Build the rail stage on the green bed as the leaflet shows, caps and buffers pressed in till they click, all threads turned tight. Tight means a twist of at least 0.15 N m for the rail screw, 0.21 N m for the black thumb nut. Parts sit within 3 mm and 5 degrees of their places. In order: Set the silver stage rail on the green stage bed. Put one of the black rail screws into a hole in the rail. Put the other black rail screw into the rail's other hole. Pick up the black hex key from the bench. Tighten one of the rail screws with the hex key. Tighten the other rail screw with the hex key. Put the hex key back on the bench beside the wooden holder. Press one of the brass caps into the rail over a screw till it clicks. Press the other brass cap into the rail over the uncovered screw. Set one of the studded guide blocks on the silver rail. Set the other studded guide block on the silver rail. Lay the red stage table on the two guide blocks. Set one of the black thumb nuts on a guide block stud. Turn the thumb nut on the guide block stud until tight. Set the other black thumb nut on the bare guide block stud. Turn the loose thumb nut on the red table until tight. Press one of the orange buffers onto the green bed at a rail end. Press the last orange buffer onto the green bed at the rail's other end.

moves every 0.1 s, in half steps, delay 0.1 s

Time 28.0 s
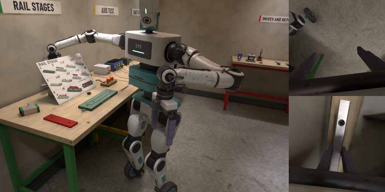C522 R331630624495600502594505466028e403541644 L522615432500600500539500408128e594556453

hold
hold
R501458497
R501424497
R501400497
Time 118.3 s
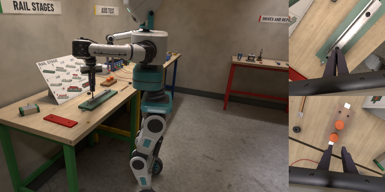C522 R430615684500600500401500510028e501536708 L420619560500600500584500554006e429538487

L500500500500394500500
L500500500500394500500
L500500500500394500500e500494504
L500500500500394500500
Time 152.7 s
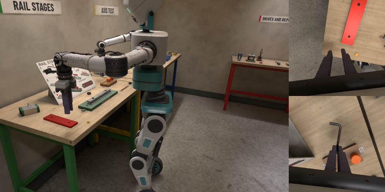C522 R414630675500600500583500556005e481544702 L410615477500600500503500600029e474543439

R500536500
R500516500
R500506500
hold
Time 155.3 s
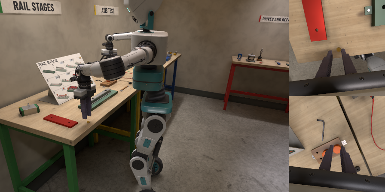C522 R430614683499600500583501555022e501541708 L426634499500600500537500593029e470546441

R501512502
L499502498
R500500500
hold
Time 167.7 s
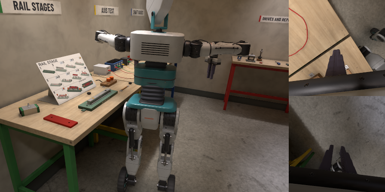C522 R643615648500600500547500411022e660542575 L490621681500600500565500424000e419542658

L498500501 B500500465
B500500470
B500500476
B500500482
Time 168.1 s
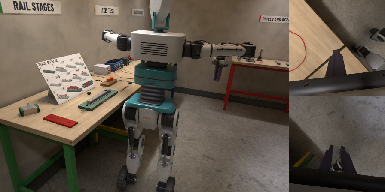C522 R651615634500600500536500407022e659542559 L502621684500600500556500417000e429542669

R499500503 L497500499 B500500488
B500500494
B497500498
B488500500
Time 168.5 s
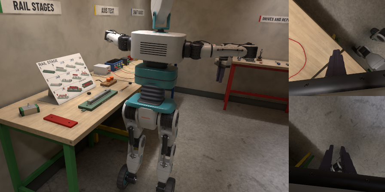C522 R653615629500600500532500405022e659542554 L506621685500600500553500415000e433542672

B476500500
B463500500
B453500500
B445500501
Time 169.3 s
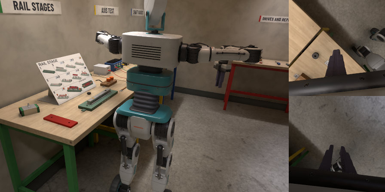C522 R641615596500600500533500405022e646542521 L494621651500600500553500415000e420542639

B448500500
B456500500
B466500500
B477500500
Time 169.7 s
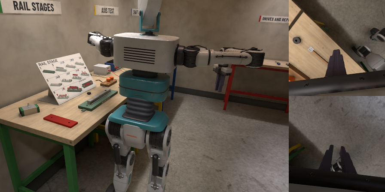C522 R632615573500600500533500405022e638542499 L485621629500600501553500415000e412542617

B490500501
B499500504
B501500512
B500500523
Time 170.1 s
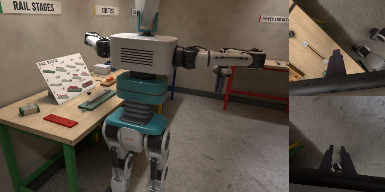C522 R630615568500600500533500406022e636542494 L483621623500600501553500415000e409542610

B500500534
R498500501 L497500499 B500500544
B500500552
R499500503 B499500559
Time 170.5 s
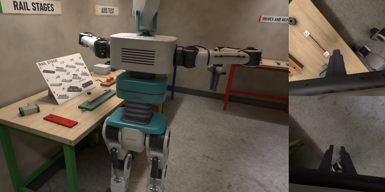C522 R624615582500600500542500409022e637542508 L472621622500600500561500421000e400542602

B499500566
R498500501500498500500 B500500571
B500500575
L498500501 B500500577
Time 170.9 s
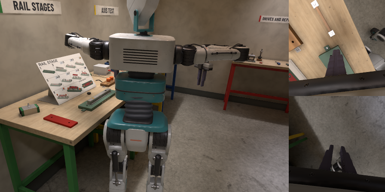C522 R606615605500600500560500420022e634542536 L450621614500600500576500435000e383542580

B500500578
L499500498 B500500577
B500500575
B500500571
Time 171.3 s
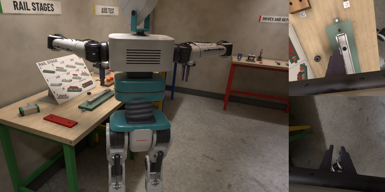C522 R580615629500600500577500437022e624542568 L426621599500600500589500455000e370542550

B500500566
B500500560
R502500499 L501500502 B500500553
B500500544
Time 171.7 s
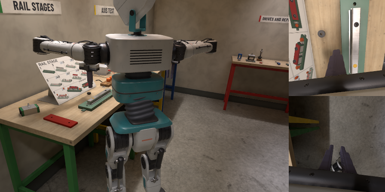C522 R554615643500600500589500454022e609542593 L409621583500600501597500474000e364542523

B500500535
B500500525
R502500499 L501500502 B500500515
R504500500
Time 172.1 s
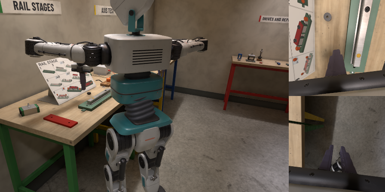C522 R539615648500600500593500464022e599542605 L401622572500600501599500485000e363542508

R503500501 L503500501
R500500500500502500500
hold
hold
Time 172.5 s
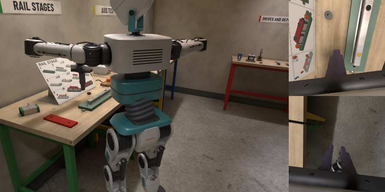C522 R538615649500600500594500465022e599542605 L401621572500600500599500486000e364542507

L492480492
L483464485500498500528
L479470481500490500500
L476486480500480500500
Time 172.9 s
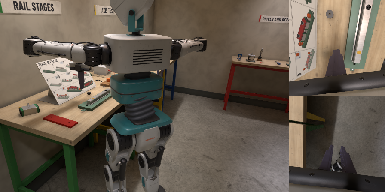C522 R538615649500600500593500465022e599542605 L399618570500600500599500487000e363541504

L475496476500472500500
L474502474500466500500
L470504471500464500500
L466504471498464501500
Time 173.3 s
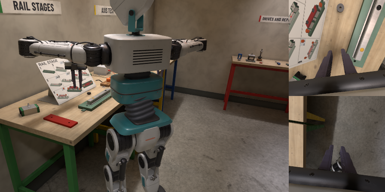C522 R538615649500600500594500465022e599542605 L394616566500600501600500503028e362541497

L463506468498464501500
L462508466500464500500
L463508464500466500500
L461508464500466500500
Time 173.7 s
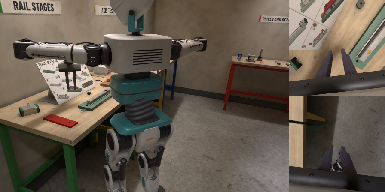C522 R538615649500600500594500465022e599542605 L386617558500600500594500534028e362542487

L462508466500464500500
L462508466500464500500
L460508467498466501500
L461508469498466501500
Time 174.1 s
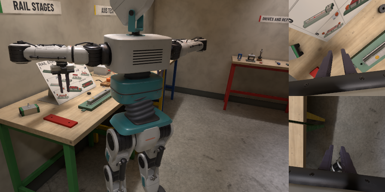C522 R538615649500600500593500465022e599542605 L377619550500600501581500558028e363544476

L460508471500464500500
L460508473500464500500
L459508476500464500500
L458508479500464500500
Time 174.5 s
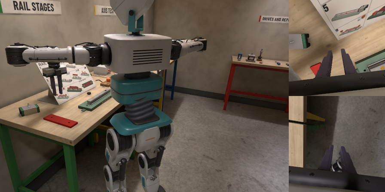C522 R538615649500600500593500465022e599542605 L368621544500600500562500578028e365545469

L458506479500466500500
L455506480498470501500
L441510477498480501500
L425514477
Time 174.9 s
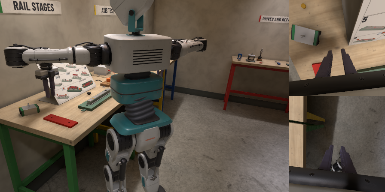C522 R538615649500600500593500465022e599542605 L359622539500600500540500592028e366545465

L410516482
L401516486
Re499500498 L397516493e489494531
L396516501
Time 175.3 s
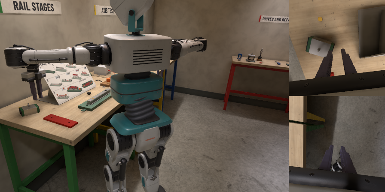C522 R538615649500600500594500465022e599542605 L339626535501600500537500593028e366546466

L397516502
L405524501
L429532502
L456540503
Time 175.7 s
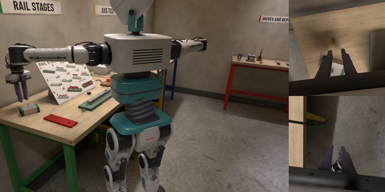C522 R538615649500600500594500465022e599542605 L317630535501600500537500593028e363546478

L479534502
L494524500
L501512502
hold
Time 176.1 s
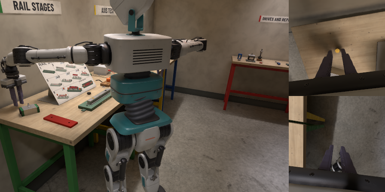C522 R538615649500600500594500465022e599542605 L311637535501600500537500593028e362549484

hold
hold
L500518500
L500532500
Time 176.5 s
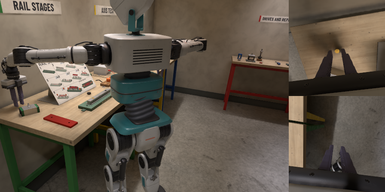C522 R538615649500600500593500465022e599542605 L311637535500600500537500593028e362549484

L500524500
hold
L501500502
hold
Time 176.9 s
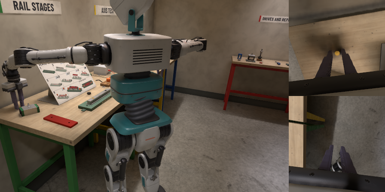C522 R538615649500600500594500465022e599542605 L311642535500600500537500593028e362551485

hold
hold
L500500500500500500472
hold
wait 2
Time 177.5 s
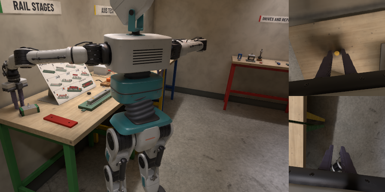C522 R538615649500600500594500465022e599542605 L311642535500600500537500593028e362551486

hold
hold
L500486500
L500462500e500478489
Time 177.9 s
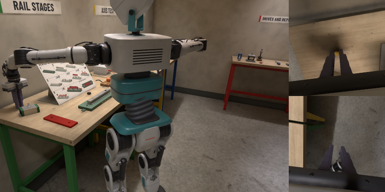C522 R538615649500600500594500465022e599542605 L311642535500600500537500593015e362551486

L502438499
L502422499
L518424501
L545436503
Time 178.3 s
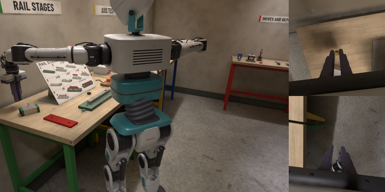C522 R538615649500600500594500465022e599542605 L312627535500600500537500593015e362546482

L570456507
L593476510
L605490512
L609498512
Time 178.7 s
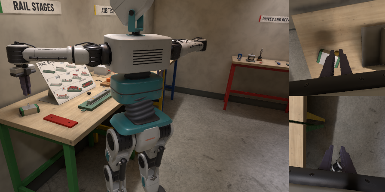C522 R538615649500600500593500465022e599542605 L329619537499600500537501593015e364544472

L610500514
L609502517
L605502523
L602502531e494494518
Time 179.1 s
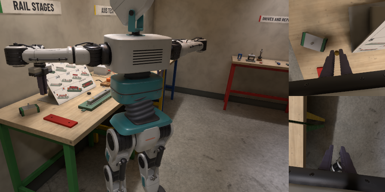C522 R538615649500600500593500465022e599542605 L353619540499600500537501593015e365544466

Re499494498 L592502533501508497500e492490527
L577502533501524497500
L566502533499534498500
L560500533499536498500
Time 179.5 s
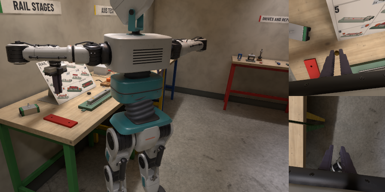C522 R538615649500600500593500465022e599542605 L370619546500600500545500589015e364543472

L559500536500536500500
L558500540502538499500
L555500544502538499500e496490558
L554500545499536498500
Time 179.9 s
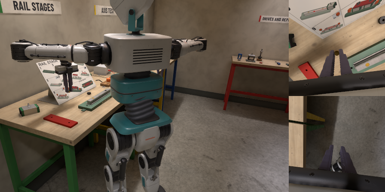C522 R538615649500600500594500465022e599542605 L385619555500600500571500571015e362543483

L554498546499536498500
L554500546502536499500
L554500546502536499500
L554500546500536500500
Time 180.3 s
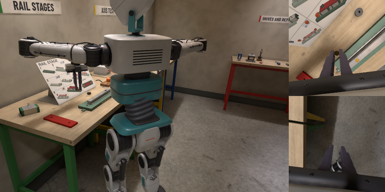C522 R538615649500600500594500465022e599543605 L395619564500600500586500551015e362541498

L554500546500536500500
L553500547502536499500
L553500547502536499500e522492567
L554500546502538499500
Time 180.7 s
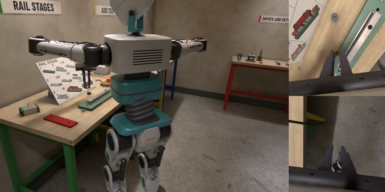C522 R538615649500600500593500465022e599543605 L409619576500600500598500522015e365541513

L554500546500538500500
L554500545500536500500
L552500545502536499500
L549500544502536499500
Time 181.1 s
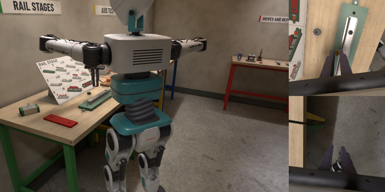C522 R538615649500600500593500465022e599542605 L421619586500600500600500493015e372541528

L545500540500536500500
L538502534500536500500
L534506529502528499500
L531514526502514499500e526504530
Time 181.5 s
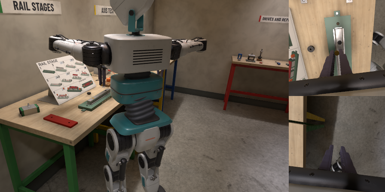C522 R538615649500600500594500465022e599542605 L431619594500600499594500466015e379542539

L523520518e521506524
L510522509e508510509
L501516502e500508500
hold
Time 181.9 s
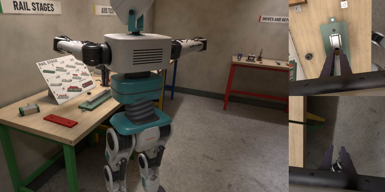C522 R538615649500600500594500465022e599542605 L435623598500600500593500463015e383543544

hold
L500500500
hold
L500510500
L502526499
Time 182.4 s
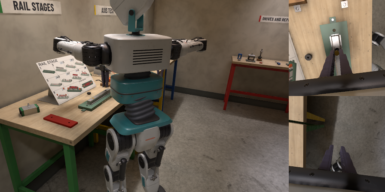C522 R538615649500600500594500465022e599542605 L434624598500600500593500463015e383544544

L502534499500502500500
L500530500
L500520500
hold
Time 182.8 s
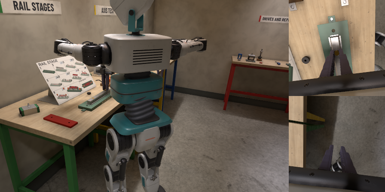C522 R538615649500600500593500465022e599542605 L435631598500600500593500462015e384547544

hold
hold
L500500500500500500510
L500500500500500500507
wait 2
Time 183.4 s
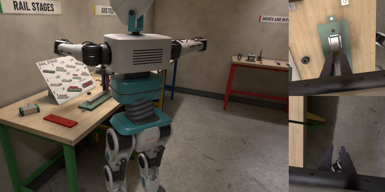C522 R538615649500600500593500465022e599542605 L435631597500600500593500462015e384548544

hold
hold
L500496500
L500492500
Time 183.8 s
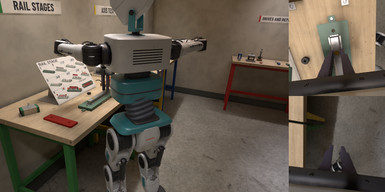C522 R538615649500600500593500465022e599542605 L435631597500600500593500462022e384548544

L500492500500500500478
hold
hold
hold
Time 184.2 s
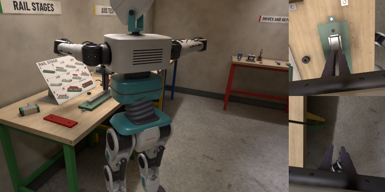C522 R538615649500600500594500465022e599542605 L435630597500600500593500462000e384547544

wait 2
L500502500
L500506500
L500516500
L500532500
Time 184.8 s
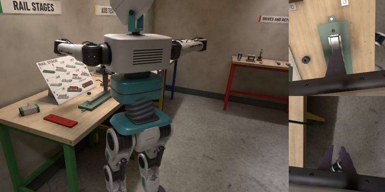C522 R538615649500600500594500465022e599542605 L435630598500600500593500462000e384548544

L499536498
L499536498
hold
hold
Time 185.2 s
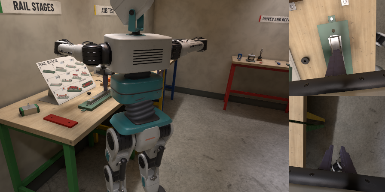C522 R538615648500600500594500465022e599542605 L435631598500600500593500463000e384548545

hold
L499510498
L497486497500498500540e493482494
L482470484500490500540
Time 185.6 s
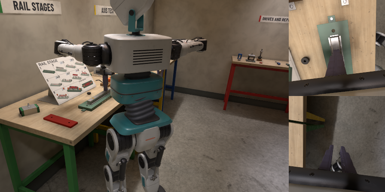C522 R538616649500600500593500465022e599542605 L435631597500600499593500463000e384548545

L463464468502480499540
L442476451500458500540
L427488440500436500540
L420494434500430500540
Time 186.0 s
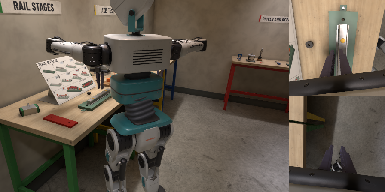C522 R538615649500600500594500465022e599542605 L425625589500600500599500486026e377544536

L419496432498434501540e452492407
Re499494498 L421496431498436501527e461490408
L422496433498438501500e468494405
L420496434498438501500e477500404
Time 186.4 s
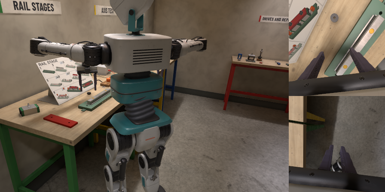C522 R538615649500600500593500464022e599541605 L407624574500600501593500537082e366543516

L419494432498438501500e482500401
Re500498500 L419494432500438500500e490500400
L419496432500438500500
L421498431498436501500
